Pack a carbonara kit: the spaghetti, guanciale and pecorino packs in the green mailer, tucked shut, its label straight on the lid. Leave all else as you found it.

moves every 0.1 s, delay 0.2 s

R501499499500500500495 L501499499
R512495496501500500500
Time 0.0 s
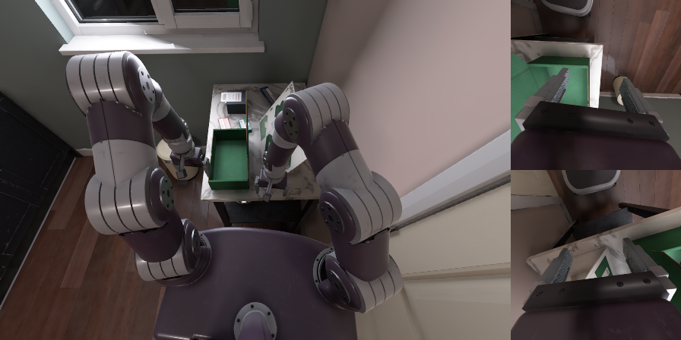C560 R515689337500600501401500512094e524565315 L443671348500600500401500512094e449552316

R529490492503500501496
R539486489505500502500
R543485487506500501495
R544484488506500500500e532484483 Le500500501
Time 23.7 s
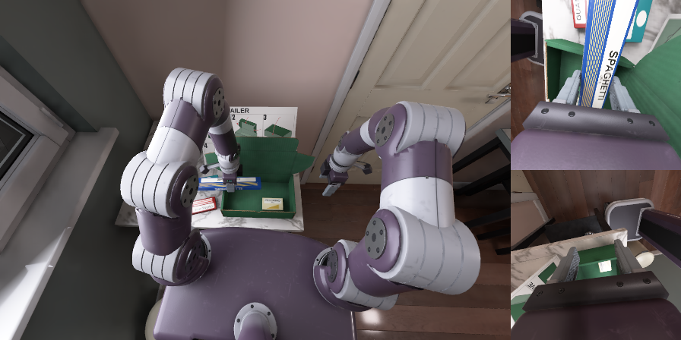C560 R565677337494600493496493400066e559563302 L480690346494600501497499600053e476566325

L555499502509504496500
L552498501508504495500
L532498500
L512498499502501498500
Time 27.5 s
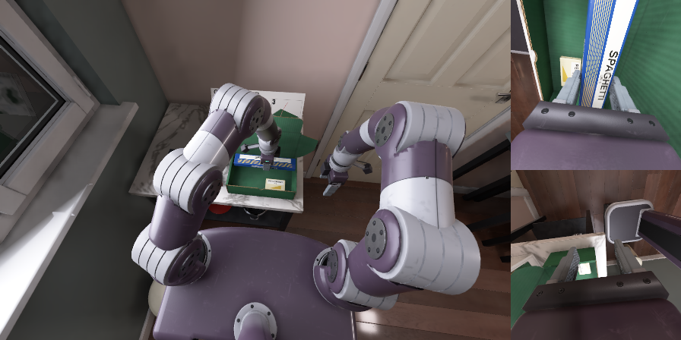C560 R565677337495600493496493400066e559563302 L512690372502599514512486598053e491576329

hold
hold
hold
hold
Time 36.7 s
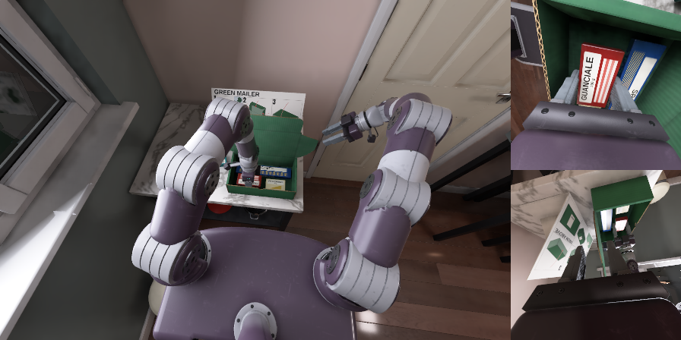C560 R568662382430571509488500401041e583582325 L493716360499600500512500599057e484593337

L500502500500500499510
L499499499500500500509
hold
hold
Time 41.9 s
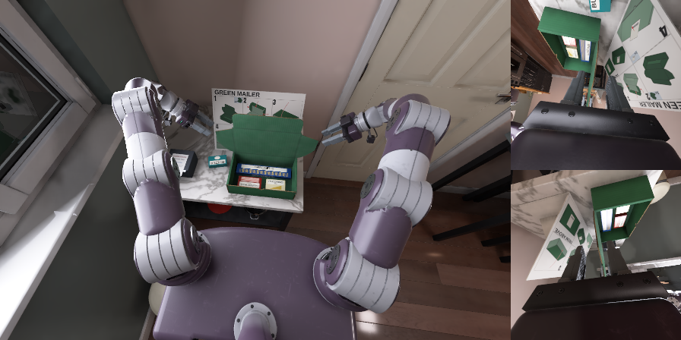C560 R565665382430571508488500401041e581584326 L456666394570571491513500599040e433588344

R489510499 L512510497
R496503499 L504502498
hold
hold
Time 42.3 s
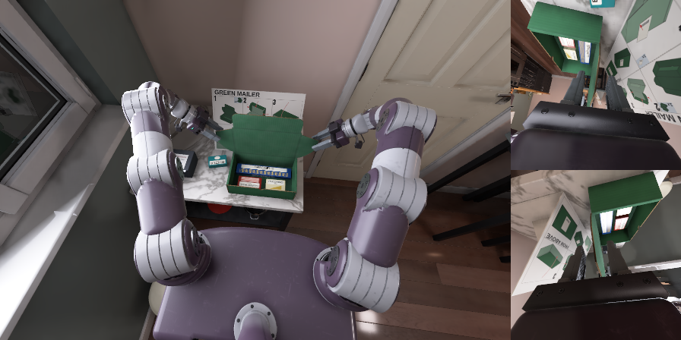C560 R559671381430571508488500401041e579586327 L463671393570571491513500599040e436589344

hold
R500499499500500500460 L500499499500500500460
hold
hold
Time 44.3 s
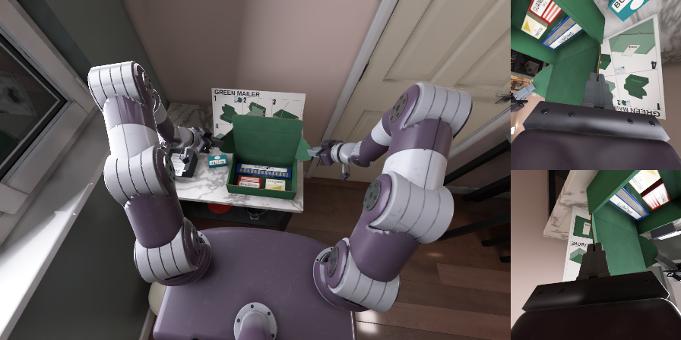C560 R553670372458570557420501440002e569564314 L465671382555570546437499577002e440564331

R489499494499517501500 L509499492499484499500
R489499495499517501500e477496500 L510499493499484499500
R489499496499517500500e476496502 L510499494500483499500
R489499497499516500500e475497501 L511499495500484499500
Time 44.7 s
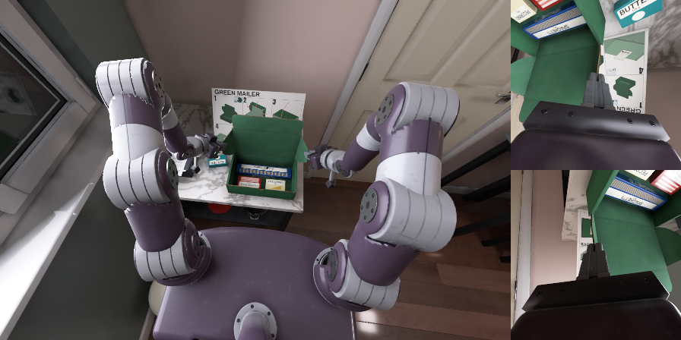C560 R551670370473570566408501461002e562563313 L468671380542571557420499560002e446563330

R489499497500516501500e473498499 L511499495499484499500
R489499498500517501500 L512499496499484499500
R489499499500517501500 L512499497500483499500
R488500499501515501500 L512500496501485499500
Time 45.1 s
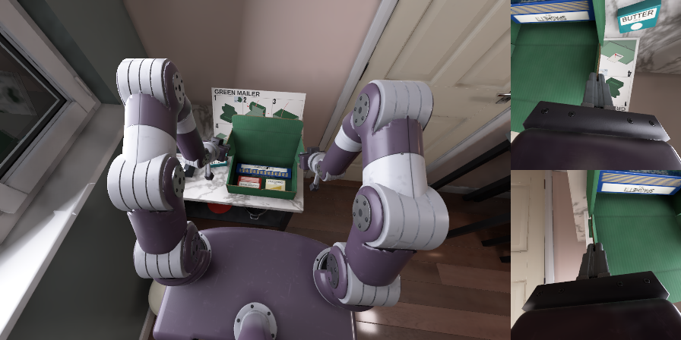C560 R547670368492571570401501488002e551561313 L471670377525571566407499536002e457561328

R489501497504513500500 L511501494504487498500e525507503
R492504493508509500500 L508505491508491498500e523516510
R494508489513504499500 L504509488513497497500
R496511486517500498500 L502512486517501497500
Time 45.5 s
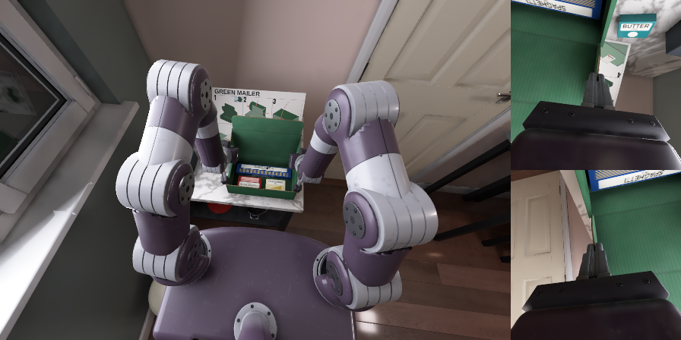C560 R543671367509568572401500513002e539563313 L475671375508568573401499511002e469562327

R496513486518499497500 L501514486517502498500
R496514486517499497500 L501515487517501498500
R497515487517499498500 L501516487517501498500
R497516488517499498500 L502517488517501498500
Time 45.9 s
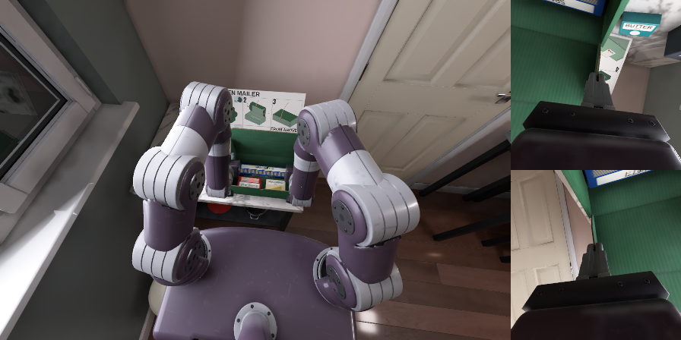C560 R541676361514546587401499517003e529584319 L475676369507547588400501508002e477586335

R497517489517499497500 L502518490517501498500
R497518491517499497500 L502519491517501498500
R497519491517499498500 L502521491517501498500
R497514493513499498500e495530495 L502516493513501499500e491532467
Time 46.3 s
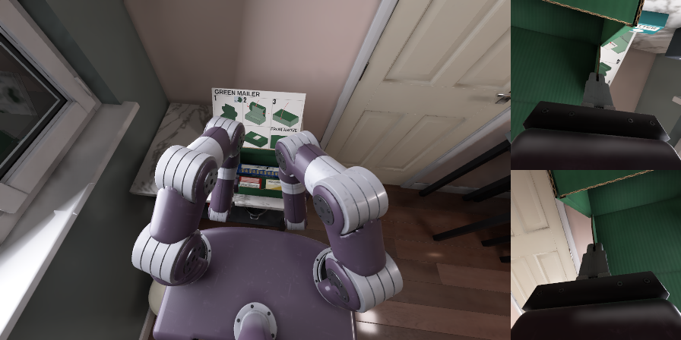C560 R541683356516521597401498516003e522609319 L474683364508521598400502508002e481613335

R497506496 L502507496505502499500
hold
L503501499499501500500
hold
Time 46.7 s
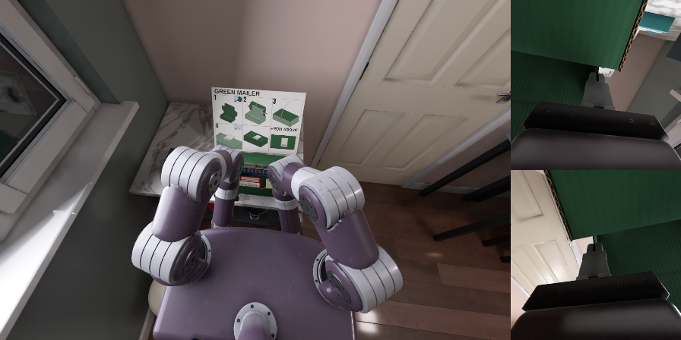C560 R540687354516506599401498516002e521620317 L474687362509504600400502509002e479621327

hold
R498499500500499500514
hold
hold
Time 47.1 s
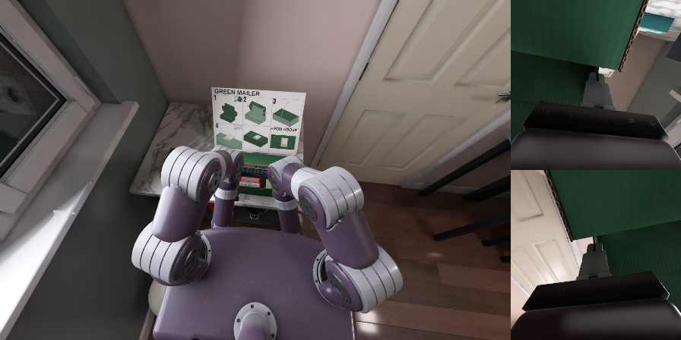C560 R540687354516506599401498516003e520620317 L474687362509504600400502509002e479621327

hold
R500498491500498500500
R501497475498496499500e499500488
R504495473495493499500
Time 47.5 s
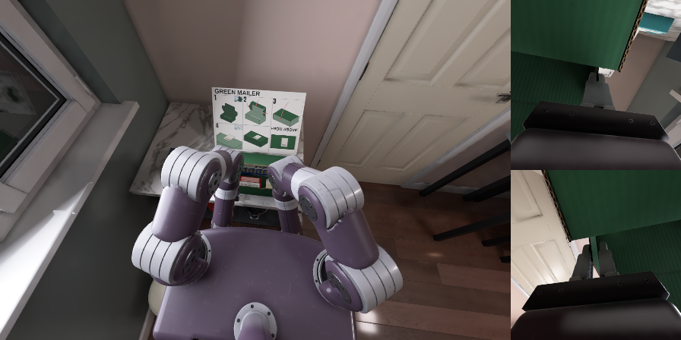C560 R540687353515506599401498515017e521620316 L474687362509504600400502509002e479621327

R508493488492489499500e544482508 Le502499500
R511493500490486499500
R512490503490485499500e582467511 L503500500e502500500
R511488503490484499500e581463501 Le501498498
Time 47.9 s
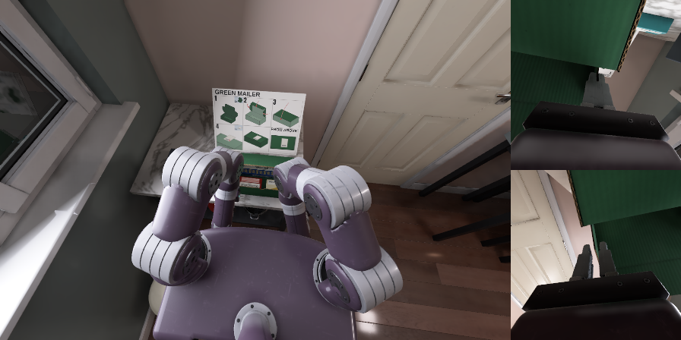C560 R542686346503515599400500503016e536615318 L474689362509505599400502509002e479622327

R510487502490484499500
R509486502490484498505
R507485503490483497500
R506483503490483496508
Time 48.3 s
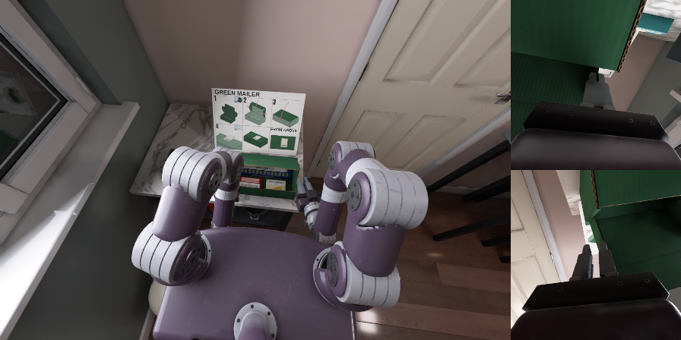C560 R547682347483530594402501482018e565598316 L474689361509505599400502509002e478622327

R505480504491484495500
R503478504491485494511
R502476505491485494500
R502476505491485493511
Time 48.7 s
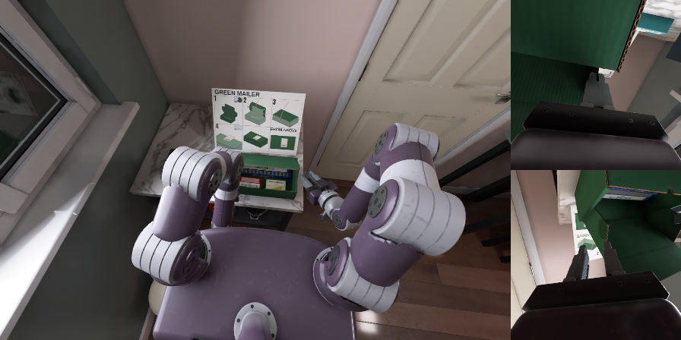C560 R549676349467543584408502462030e574583311 L474689362509505599400502509002e478623327

R502476505491485493500
R502475505491485493511
R503475505491485493500
R502476505491485492510
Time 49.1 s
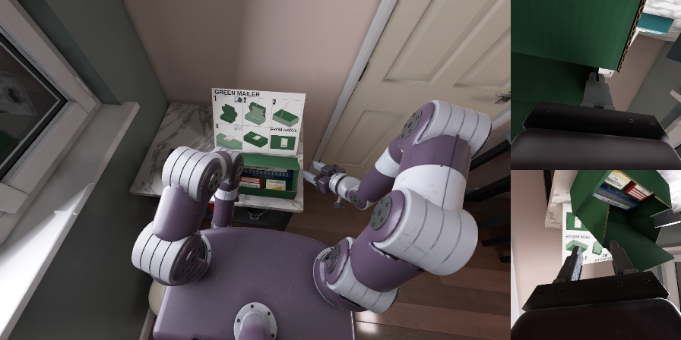C560 R549666351455557569418504442051e573564305 L474689362509505599400502509002e479622327

R501475506491485492500
R498477507492485492509
R493479507493485492500
R483483509495485492504
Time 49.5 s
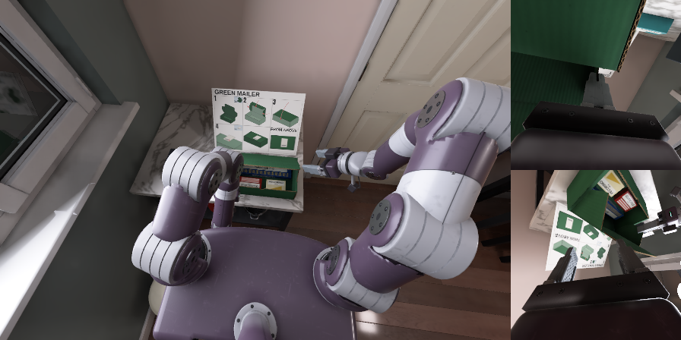C560 R549654354448572546436503424081e567549299 L474689361509505599400502509002e479622327

R469489511497486491500
R459495511499487492500
R453500511501488493500
R451502512502488493500
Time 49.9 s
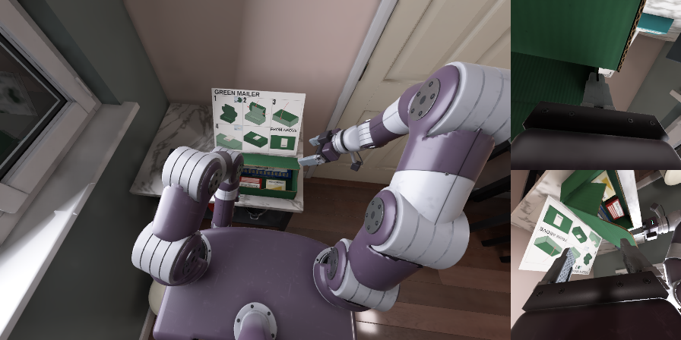C560 R539649358450581530454504411085e558546301 L474689361509505599400502509002e479622327

R451502511502488493500
R451502512502489494500
R450503512502489494500
R454504509502489494500
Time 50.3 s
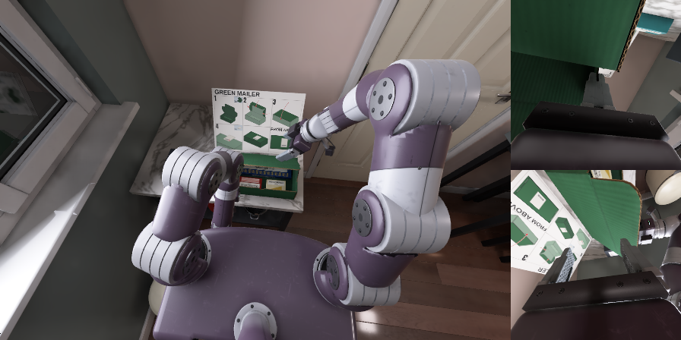C560 R518650363455586522472510405085e546548305 L474689361509505599400502509002e479622327

R462507502502491495500
R474511494502494497500
R488516487
R497520484
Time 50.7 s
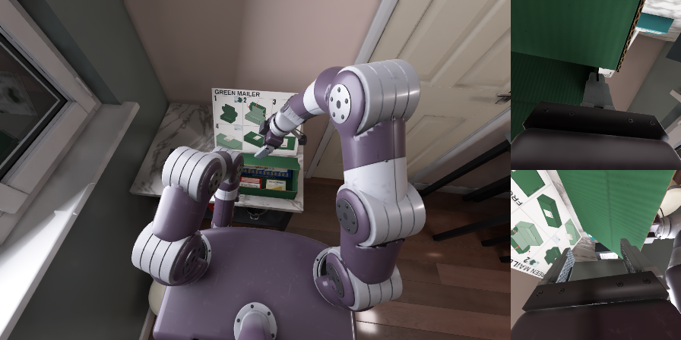C560 R500653366460590518487514402085e536552309 L474689361509505599400502509002e479622327

R500522486
R500525489499500500500
R501528491
R501527494497500500486
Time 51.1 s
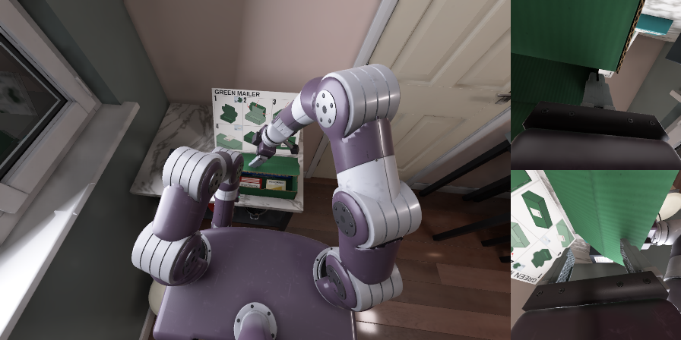C560 R498661361460590518488514402085e534555311 L474689361509505599400502509002e479623327

R501524496493500501500
R501515500494500501506
R501503498497500500500
R501496497 L501497500501500500514
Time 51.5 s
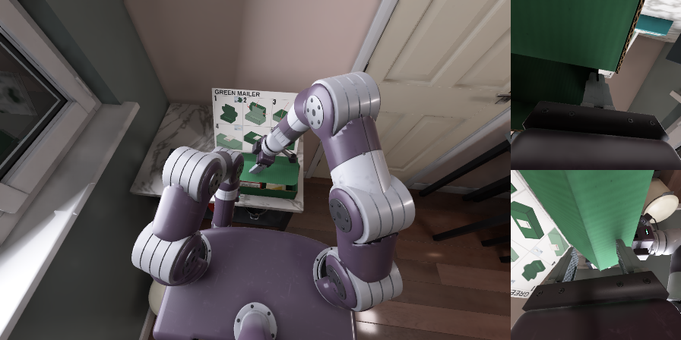C560 R498670359459590513488508401071e533560315 L474689361509505599400502509002e479623327

R501497498 L501497499501500500500
hold
L501498499
hold
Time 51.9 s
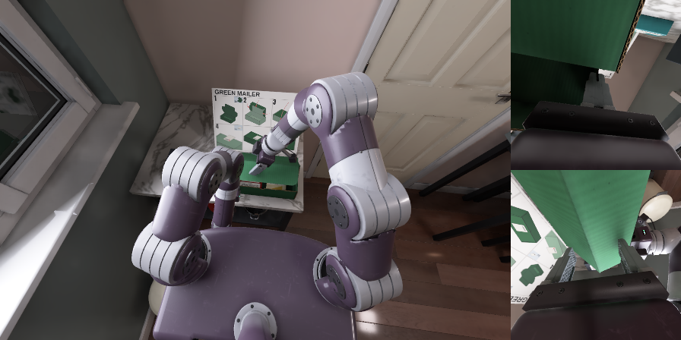C560 R498671358459591510488505401078e533560316 L474689361510506599400502509002e479622327

hold
hold
hold
L498501488500501500500e497501489
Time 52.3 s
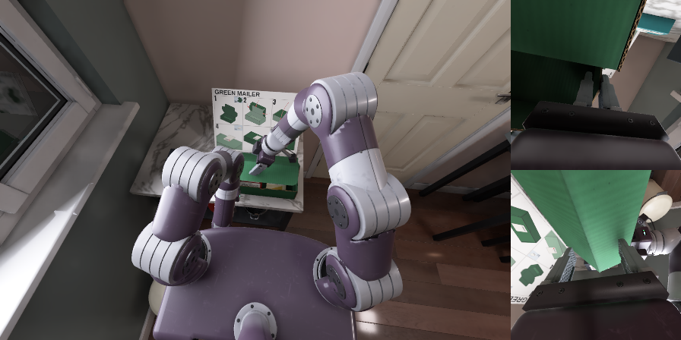C560 R498671358459591510488505401079e533561316 L475689362510505599400502510016e479622327

Re500500500 L494504468499502500500e494503471
Re500501499 L490504466497505501500e472499473
L487501484494511503500
L485498500493515503500
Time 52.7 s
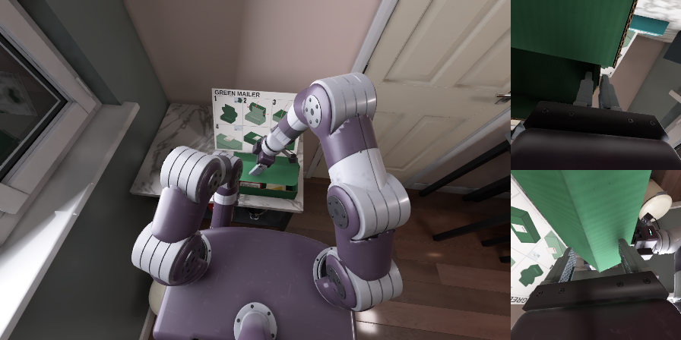C560 R498671358459591509488505401079e533561316 L473690353512507599401502512016e474623318

L484495505493517503500
R500500501 L485494504493518504500
L487493504493518504500
L489493506493518505500
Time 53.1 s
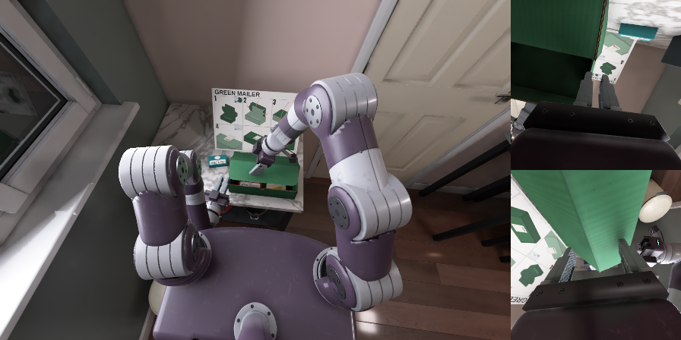C560 R498671358459591509488505401079e533561316 L468690352528516595404501528016e447617322

L492493510493518506500
L495493514492517507500
L498492517492516508500
L499492519493516508500
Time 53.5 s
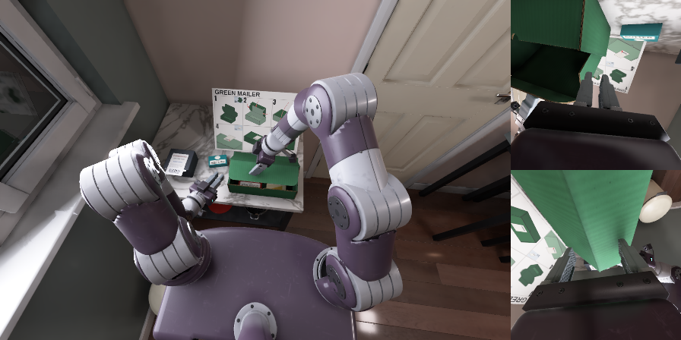C560 R498671359459591509488505401079e533561316 L463687356552530580416498554016e427600319

L499492519493516508500
L499491519493516508500
L500491518493516508500
L500492518494516508500
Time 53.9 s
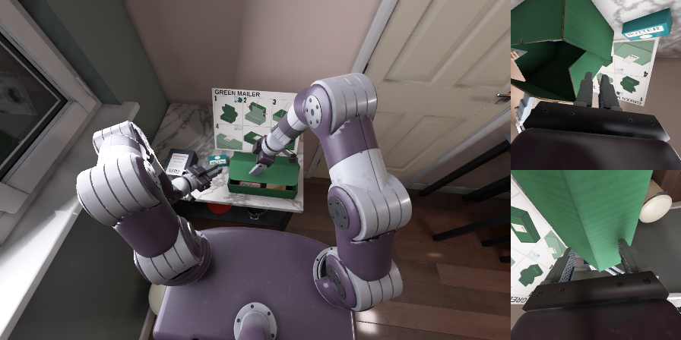C560 R498671358459591509488505401079e533561316 L462684365564544562432496573016e428589322

L500493518494516508500
L500494520494515508500
L502495521494515508500
L506498524495515509500
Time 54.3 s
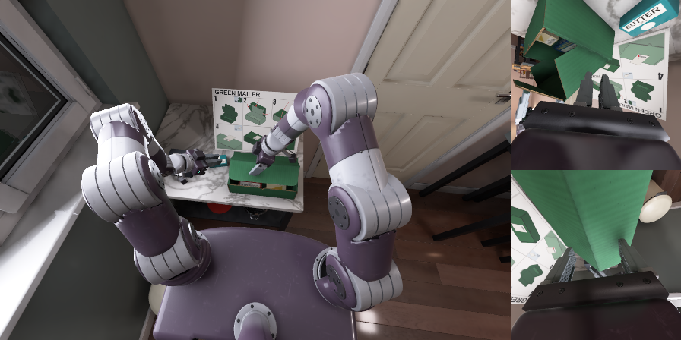C560 R498671358459591509488505401079e533561316 L462681373571557541452497588016e431583328

L510503528496515510500
L513507531497515510500
L516510534498516510500
L517512535499515510500
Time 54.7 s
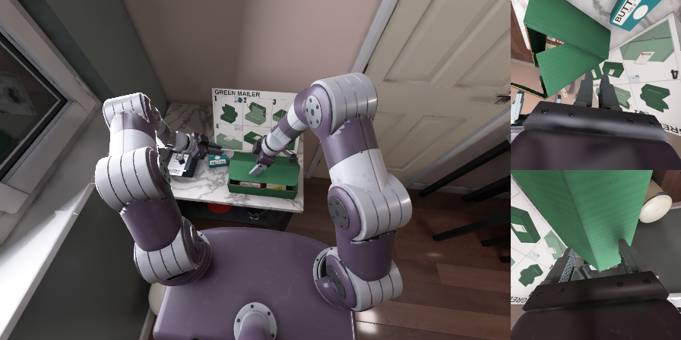C560 R498671358459591509488505401079e533561316 L465682384569569520474499596016e437586337

L519514535499515510500
L523519530499513509500
L529528519499509506500
L533534506500504503500
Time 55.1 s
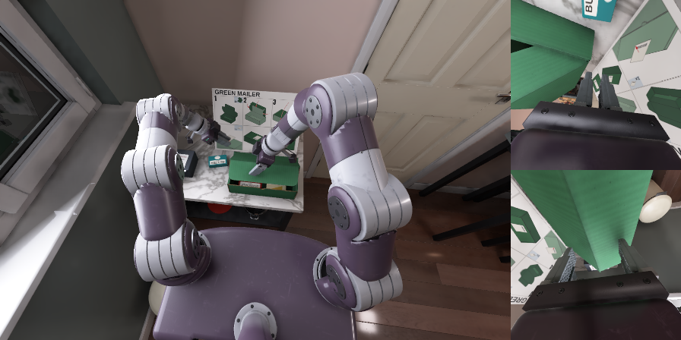C560 R498671358459591509488505401079e533561315 L472688399561579502497500600016e446600346

L532534496501501501500
L524527488
L512515484
L504505485
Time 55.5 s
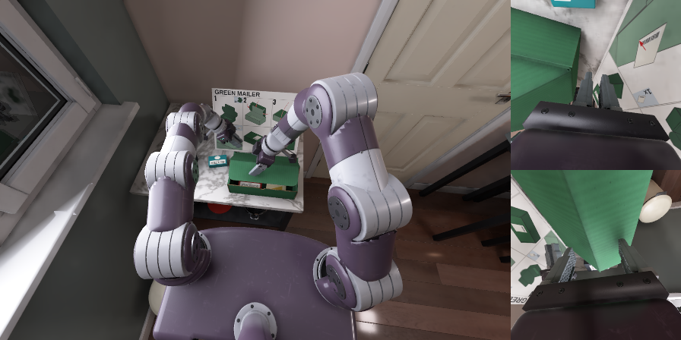C560 R498671358459591509488505401079e533561315 L483701402557582497504501600016e453611348

L501501491
hold
hold
R501506501501500500492
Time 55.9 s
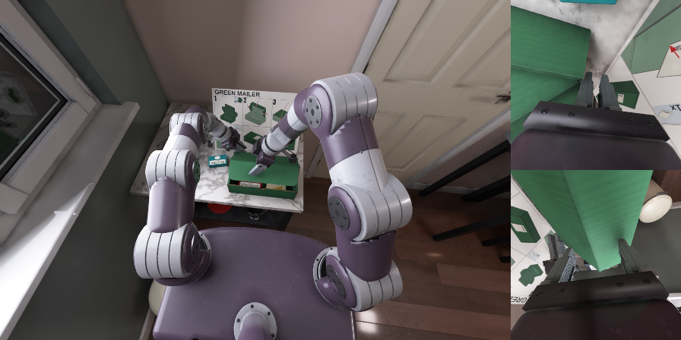C560 R498671358459591509488505401079e533561315 L486705397557582498503500600016e454610348

R501512502502500500500
R501514504503500500500
R501514504505500500495
R501513503508501499500
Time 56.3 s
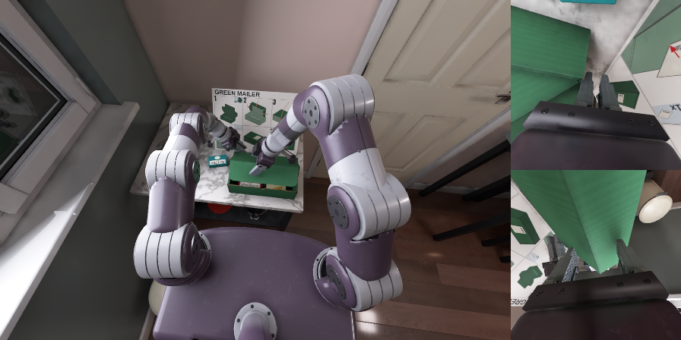C560 R498674358459591510488505401072e532563317 L486705397557582498503500600016e454610348

R501511501511501498494
R501508500513500498500
R501508499514500498496
R501508498514500498500
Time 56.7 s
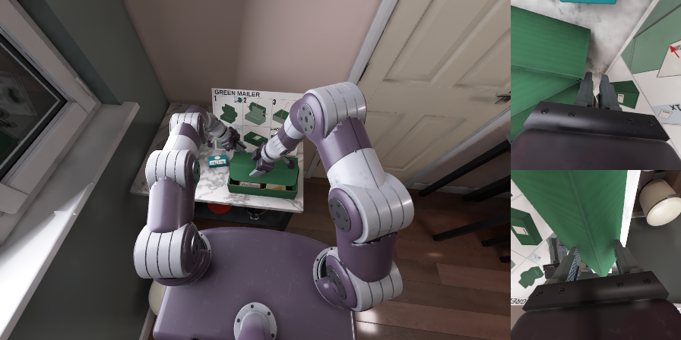C560 R497679359460589520488517402063e531567314 L486705397557582498504500600016e454610347

R501509497513500498497
R500510495512500498500
R500510494512500499497
R500511493512500499500
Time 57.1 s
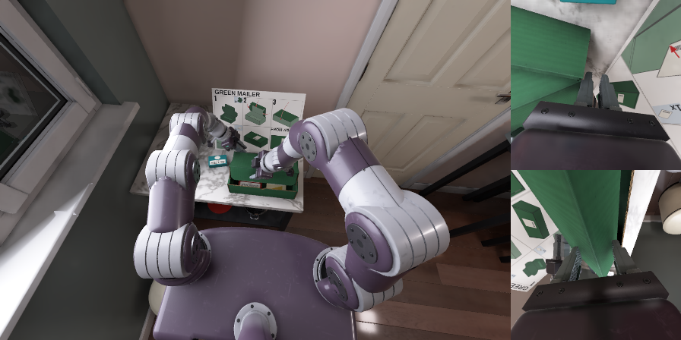C560 R497683358462585537489536407057e532575302 L486705397557582498504500600016e454610348

R499512492511500499500e503523479
R498512492509499499500
R500512494508500498500
R501508496505500499500
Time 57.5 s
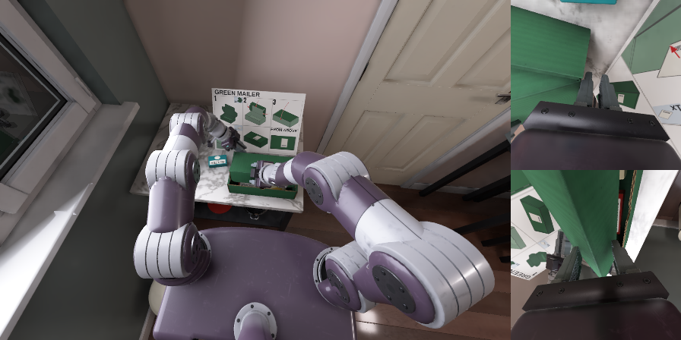C560 R497687356463578551489551415056e533584293 L486705397557582498504500600016e454610348

hold
R502501499500500500500
hold
hold
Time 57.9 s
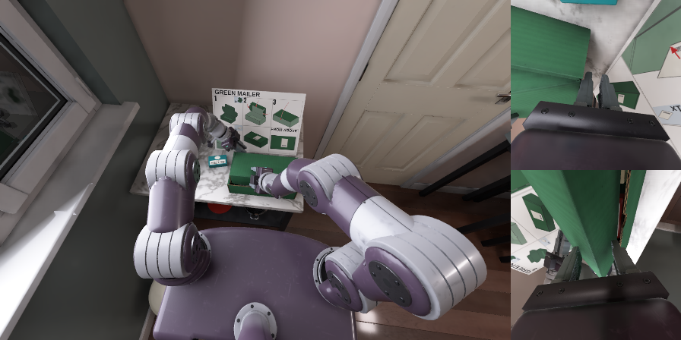C560 R497690355464575556490557418056e533585293 L487705397557582498503500600016e455610347

R501501496493500501508
R500501492486500502516
R500500492483501501500
R500499492482500501509
R501501489482500502500
